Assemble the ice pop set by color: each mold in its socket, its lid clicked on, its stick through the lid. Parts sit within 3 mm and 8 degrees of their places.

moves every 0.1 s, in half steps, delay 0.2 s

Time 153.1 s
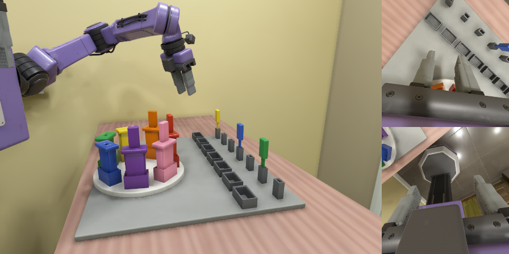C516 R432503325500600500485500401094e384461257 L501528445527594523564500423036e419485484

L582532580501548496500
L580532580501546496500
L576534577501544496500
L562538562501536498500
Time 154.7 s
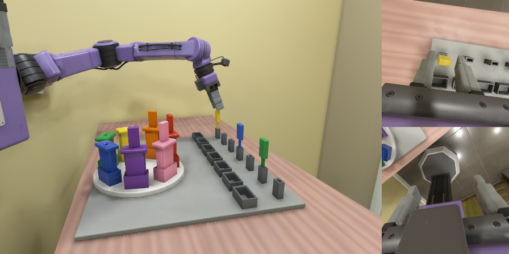C516 R432503325500600500485500401094e384461258 L526547470537593506518499402036e424496485

hold
hold
hold
L500500500500500500476
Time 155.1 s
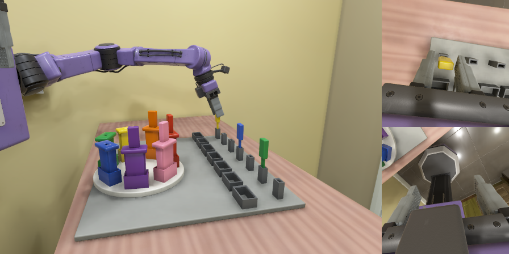C516 R432503325500600500485500401094e384461258 L526551470537593506519499402036e424498485

hold
hold
hold
hold
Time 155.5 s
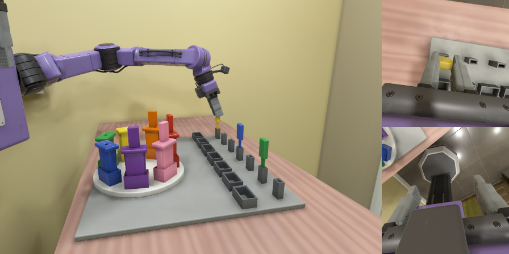C516 R432503325500600500485500401094e384461258 L526551470537593506519499402023e424498485

hold
L500476500
L500450500
L501412498
L493392494500496500500
L470394479500476500500
L445414460499452502500
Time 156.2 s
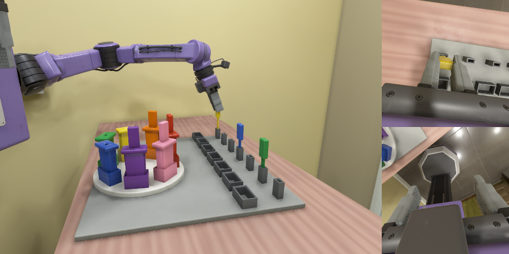C516 R432503325500600500485500401094e384461258 L526542470537593506518499402023e424494484

L421442441499434502500
L407464431501424502500e481468501
L400478427501420502500
L398484425499418504500
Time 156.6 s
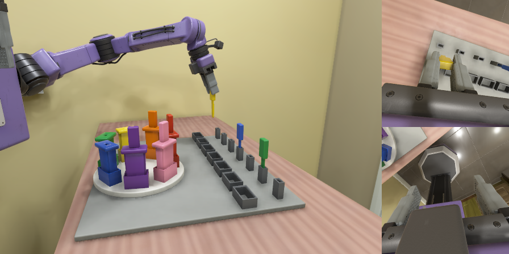C516 R432503325500600500485500401094e384461258 L517528464534593515544499410023e420488485

L398486425499420504500
L397488422499420504500
L395488422499420502500
L395486420499418502500e492424454
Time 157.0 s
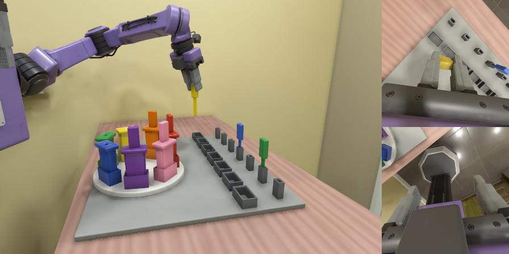C516 R432503325500600500485500401094e384461258 L500525451523593528580499440023e418480482

L395486420498418501500
L394486419497418503500
L394488419497418503500
L394488417498418501500
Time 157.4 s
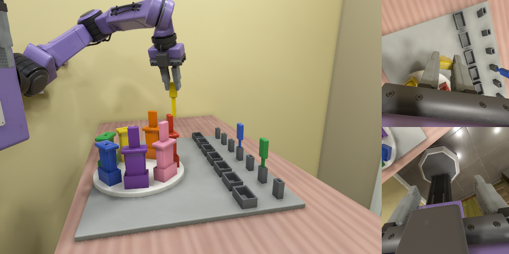C516 R432503325500600500485500401094e384461258 L482522437507593535599499483023e416467474

L396488418498418501500e468432435
L400492419498422501500e477456454
L415504431498438501500e494482478
L437516450499456502500e505500495
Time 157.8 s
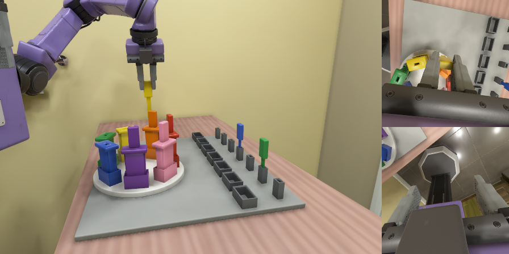C516 R432503325500600500485500401094e384461258 L464520423491594533595499530023e411455463

L462518471499476502500e510506501
hold
hold
hold
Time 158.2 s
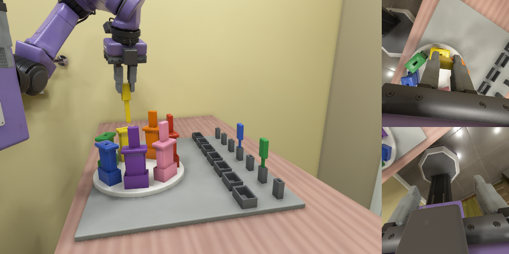C516 R432503325500600500485500401094e384461258 L454522415482594530585499553023e411455463

hold
L500510500
L501522498
L501538498
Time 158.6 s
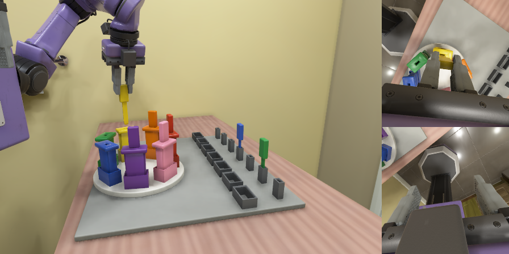C516 R432503325500600500485500401094e384461258 L454522415482594530585499553023e412455463

L501550498
L500566500
L498574499e530528510
L500570500
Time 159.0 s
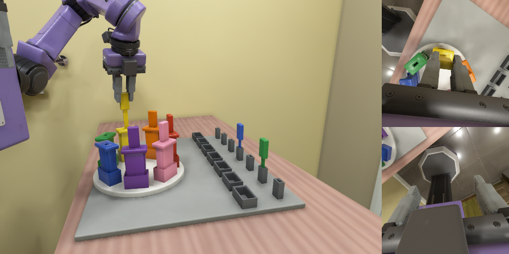C516 R432503325500600500485500401094e384461258 L454530415482594530585500553023e415457463

L500554500498500499500
L500532500
hold
hold
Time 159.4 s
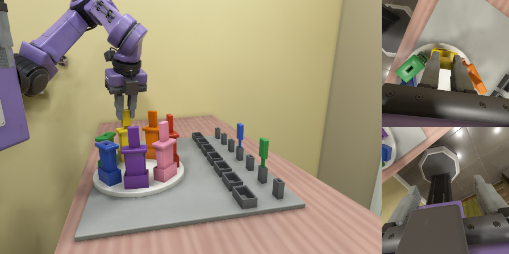C516 R432503325500600500485500401094e384461258 L454540415482594529585500553023e419461464

hold
hold
L500500500500500500510
hold
hold
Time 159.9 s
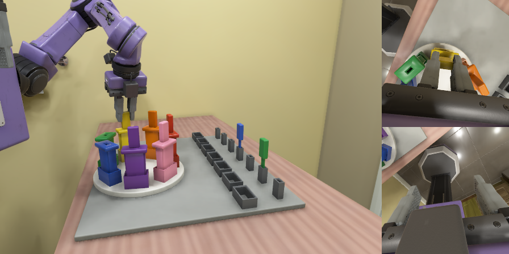C516 R432503325500600500485500401094e384461258 L454540415482594529585500553023e419461464

L500500500
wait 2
L500478500
L502456501
L512426501500506500500
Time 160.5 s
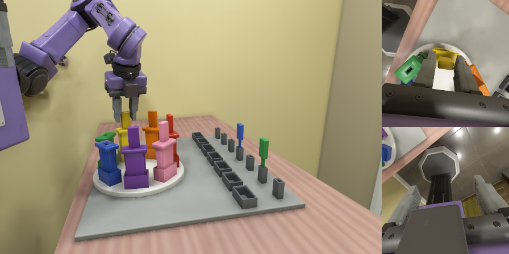C516 R432503325500600500485500401094e384461258 L454540415482594529585500553033e419461464

L526416503500516500500e481482493
L561434506500540500500e508500492
L595466509502564501503e539524494
L621496512502580501500e561544496
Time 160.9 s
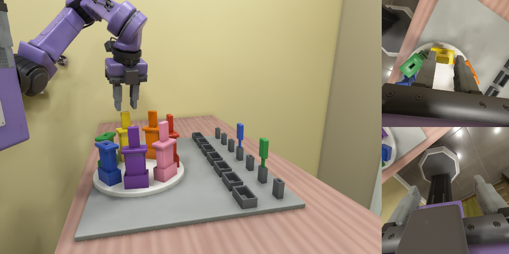C516 R432503325500600500485500401094e384461258 L456529415484594530587500549033e416458463

L632512511502586501500e566556501
L632520511502588501500e563564505
L630522509501588498500e558570508
L630522509501588498500e551574510
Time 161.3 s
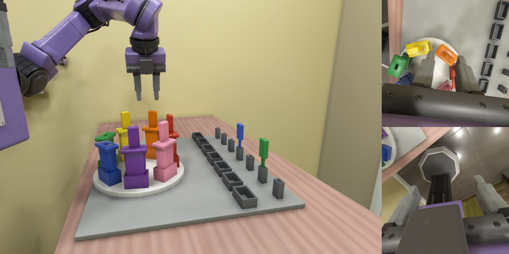C516 R432503325500600500485500401094e384461257 L476527417498594535600500506036e426466462

L630522509501588498500
L631524507501588498500
L631524507501590496500
L631524505501590496500
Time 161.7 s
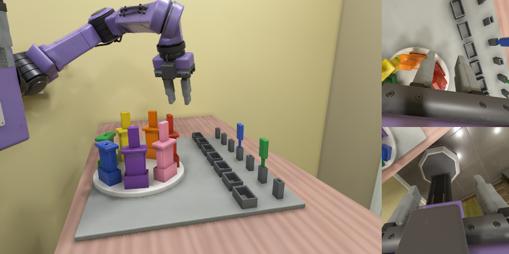C516 R432503325500600500485500401094e384461258 L498531418515594532590501456036e435478463

L629522504501590496500e535568493
L626524503499586496500
L615528502499582496500
L595534503499564496500
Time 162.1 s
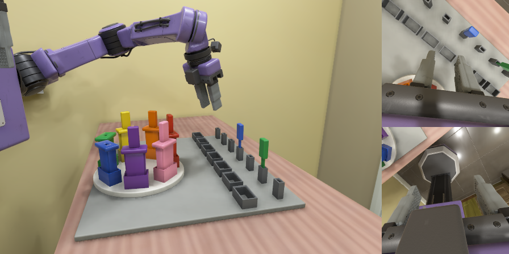C516 R432503325500600500485500401094e384461258 L520534418529594520556501417036e441489461

L568534502501544496500
L537526500501524496500
L517514498
hold
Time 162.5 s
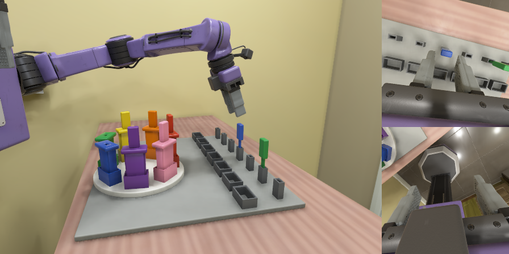C516 R432503325500600500485500401094e384461258 L535540419535593508523500403036e445495458

hold
hold
L500520500
L500540500
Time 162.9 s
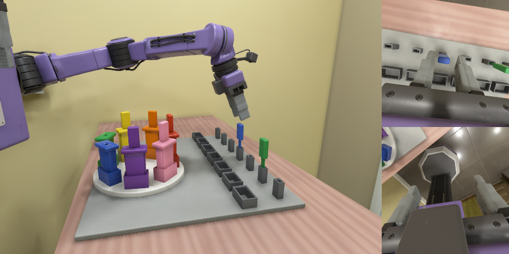C516 R432503325500600500485500401094e384461258 L537541419536593507520500402036e445495458

L500556500e500526508
L500554500e503524505
L500538500e501520504
L500522500
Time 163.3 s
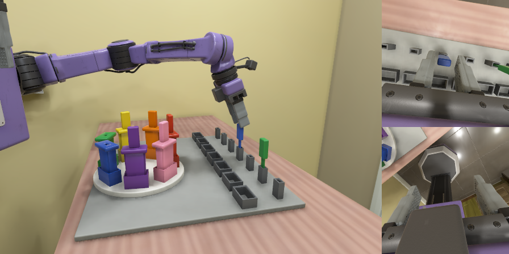C516 R432503325500600500485500401094e384461258 L537548419536593507520500402036e445498459

hold
hold
hold
L499500502498500499476
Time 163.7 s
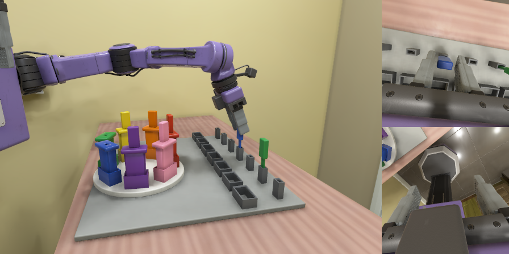C516 R432503325500600500485500401094e384461258 L537551419536593507520500402036e445500459

hold
hold
hold
hold
hold
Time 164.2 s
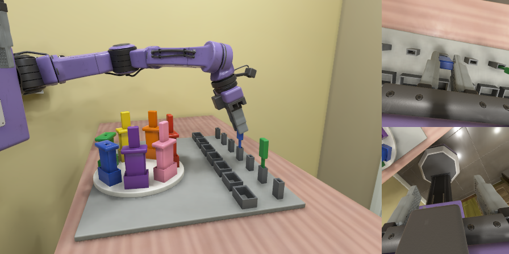C516 R432503325500600500485500401094e384461258 L537551419536593507520499402023e445500459

L501478498
L498452499
L497416497500496500500
L486394496501494502500
L466384487499488502500e491452494
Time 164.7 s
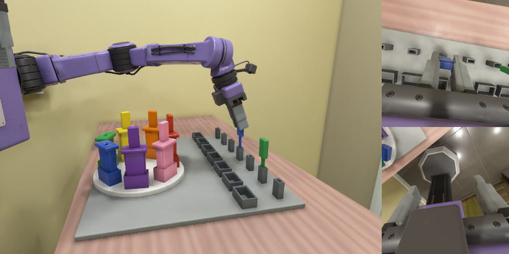C516 R432503325500600500485500401094e384461258 L536545419536593507521499402023e445497459

L440388475499484502500e484450504
L417404463500480500500
L400418456502478501500
L390434454501476502500
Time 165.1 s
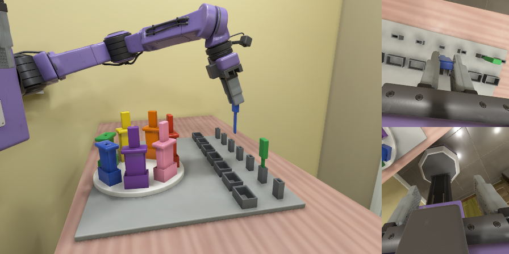C516 R432503325500600500485500401094e384461258 L528526415535593509529499404023e442488459

L383446450499476504500
L381454449499478504500e469450508
L378462446499478502500e468450504
L375466447499478502500e468448497
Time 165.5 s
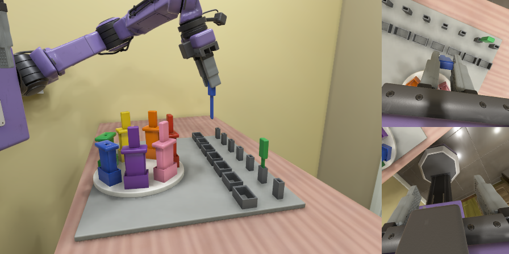C516 R432503325500600500485500401094e384461258 L509515407534593514541499409023e436478461

L376468445499476502500e466442489
L374470445499478504500e464438482
L374472445499478504500e461436475
L374474445499478504500e458436472
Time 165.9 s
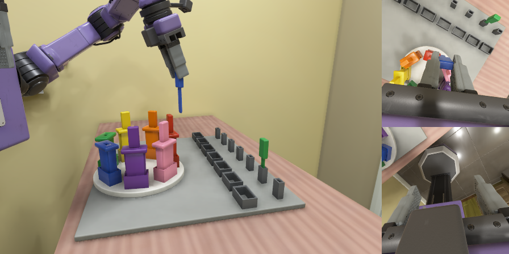C516 R432503325500600500485500401094e384461258 L488509398531593518553499415023e431469461

L372480444499476502500e457438468
L372492444499478502500
L376512445499478502500
L398546456499480504500
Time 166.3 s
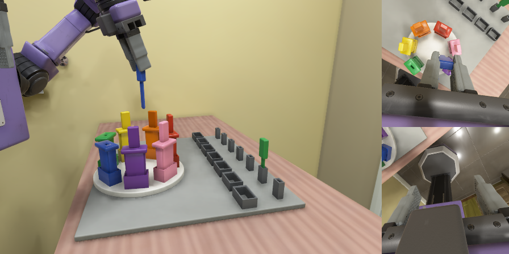C516 R432503325500600500485500401094e384461258 L467505389528594521564499423023e423459456

L426576467499484504500
L459586483499490502500e519508484
L484578491
L494550498
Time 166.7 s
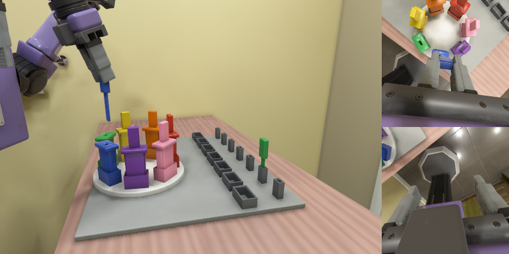C516 R432503325500600500485500401094e384461258 L452515382525594524571499429023e421454450

L498524499
hold
hold
hold
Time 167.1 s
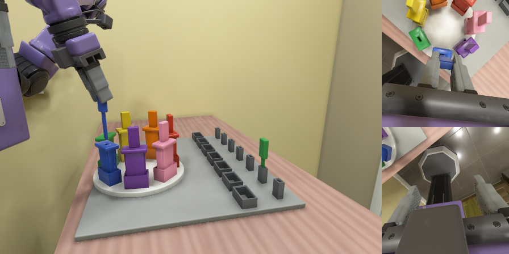C516 R432503325500600500485500401094e384461258 L452522382525594524571499430023e423456450

hold
hold
hold
L502500501
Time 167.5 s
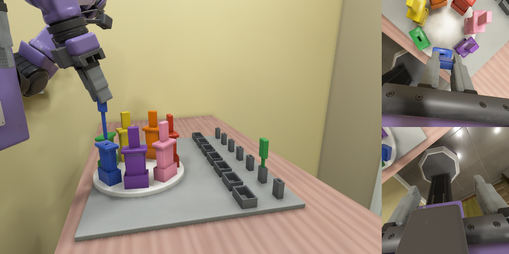C516 R432503325500600500485500401094e384461258 L452522382525594524571499430023e423456450

hold
hold
hold
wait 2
L498510501
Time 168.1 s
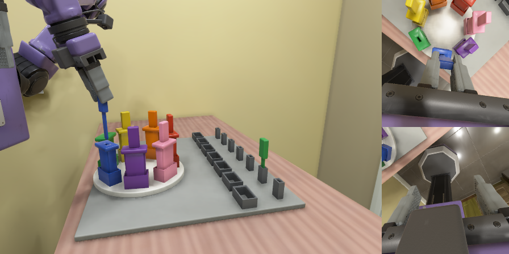C516 R432503325500600500485500401094e384461258 L452522382525594524571499430023e424456450

L498522501498500499500
L498538501
L498550499
L500564500
L500574500e533526492
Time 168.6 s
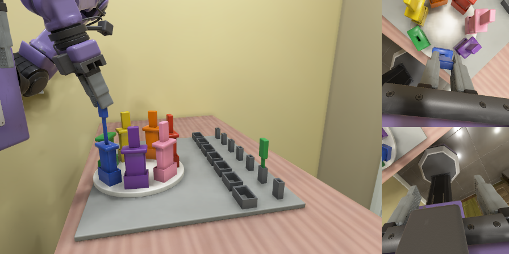C516 R432503325500600500485500401094e384461258 L452527382525594523571498430023e425458450

L500568500e531528492
L498554499
L500532500
hold
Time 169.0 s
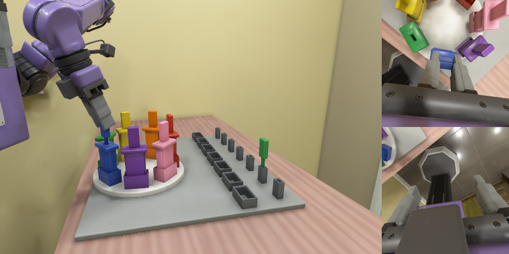C516 R432503325500600500485500401094e384461258 L452538382525594524571499430023e430462449

hold
hold
hold
L500500500500500500510
hold
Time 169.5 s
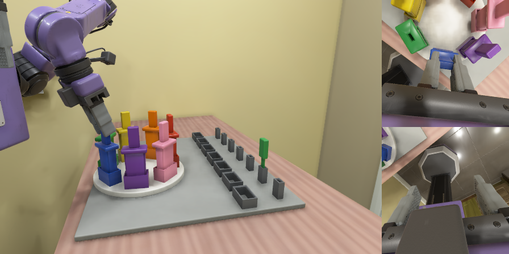C516 R432503325500600500485500401094e384461258 L452540382525594523571498430023e431463449

hold
hold
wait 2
L500480500
L502456501
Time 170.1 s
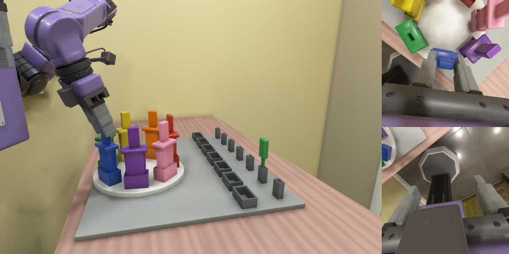C516 R432503325500600500485500401094e384461258 L452540382525594523571498430033e431463449

L508426500500502500500
L522414502502504501500
L557430503503510497500e496498507
L594458505505516495503e520520503
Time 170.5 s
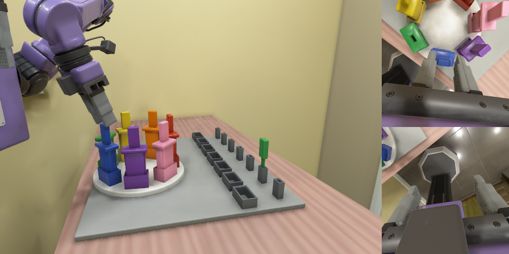C516 R432503325500600500485500401094e384461258 L453530382525594523571498429033e427459450

L623488506506522493500e540538498
L633504505508524494500e543544495
L633512505506524491500e545548494
L631514505506524491500e544552491
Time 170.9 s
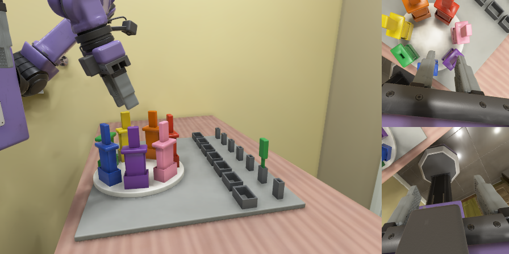C516 R432503325500600500485500401094e384461258 L471525383530593523562499422036e431464450

L631514505505524491500e542552491
L631514505505524491500e539552486
L633514505505524489500e538552483
L633514505505524489500e537552479
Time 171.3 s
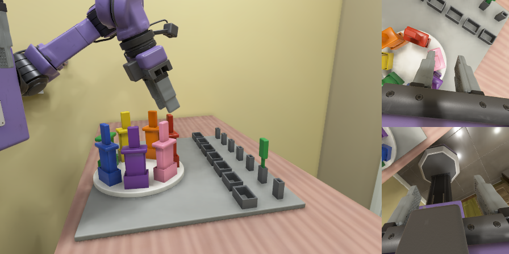C516 R432503325500600500485500401094e384461258 L493527384537591521551500414036e439472448

L633514505505524489500e535552476
L632514503503524488500e533550470
L630516502503524488500e532554465
L630520502503524488500
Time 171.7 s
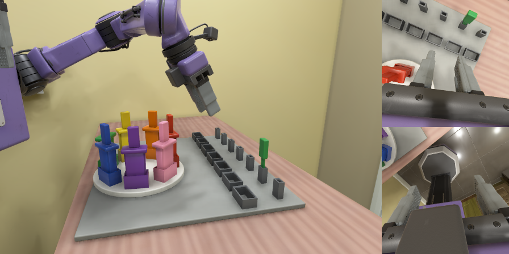C516 R432503325500600500485500401094e384461258 L516530385544588519539500408036e445481444

L624528501503524490500
L612538501503522490500
L583546500501516490500
L554546500500512492500
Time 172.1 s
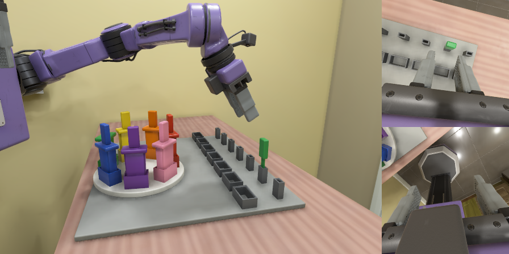C516 R432503325500600500485500401094e384461258 L537534385550586514526500403036e449490436

L527534499
hold
hold
hold
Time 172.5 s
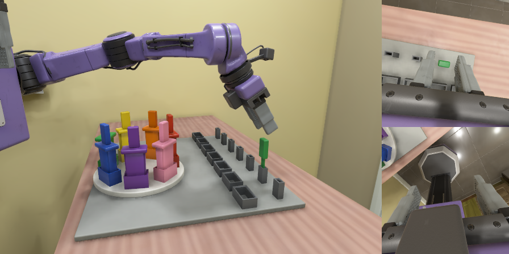C516 R432503325500600500485500401094e384461258 L544540385553584511521500402036e451494433

hold
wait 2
L498522499
L499542498e506522502
L498558499
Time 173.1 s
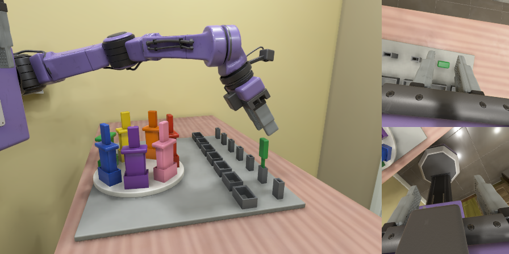C516 R432503325500600500485500401094e384461258 L544540385554584511521499402036e451494433

L501552498
L500538500
L500520500
hold
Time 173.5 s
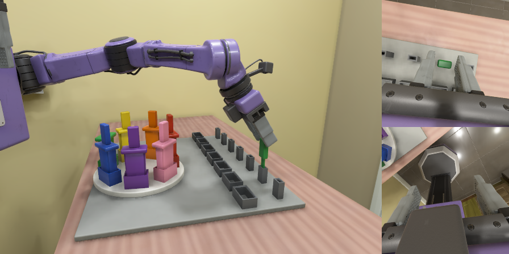C516 R432503325500600500485500401094e384461258 L544549385553584511521499402036e452498434

L500502500
hold
L500502500500500500476
hold
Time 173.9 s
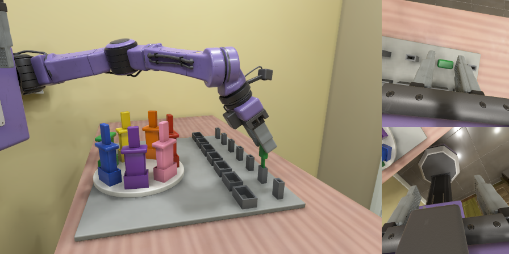C516 R432503325500600500485500401094e384461258 L544551385554584511521499402036e452499434

hold
hold
hold
hold
hold
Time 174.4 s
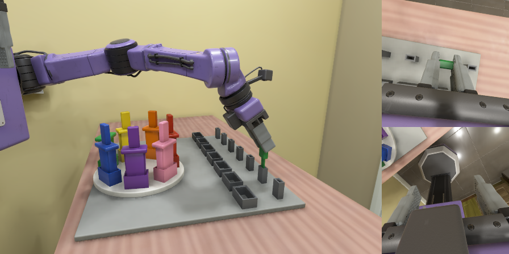C516 R432503325500600500485500401094e384461258 L544551385554584511521499402023e452499434

hold
L498498499
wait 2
L496478499
L496452499
L498416499
L494396500500496500500e491464494
L475396508500478500500
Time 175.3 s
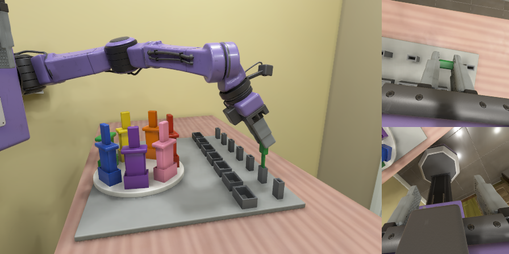C516 R432503325500600500485500401094e384461258 L544545385554584511521499402023e451496434

L451414514502456501500
L428440520502438501500
L416460521502428501500
L407474522499422502500e483456485
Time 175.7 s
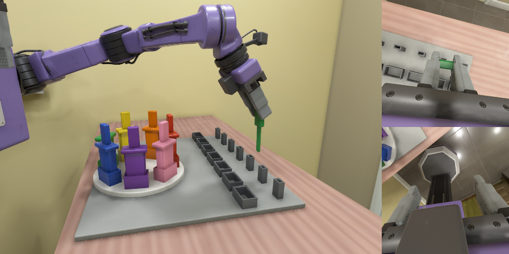C516 R432503325500600500485500401094e384461258 L538529386551584521540499408023e449487432

L404480524499420502500e484458483
L402486523499420502500
L401488523501420502500
L399488520501420502500
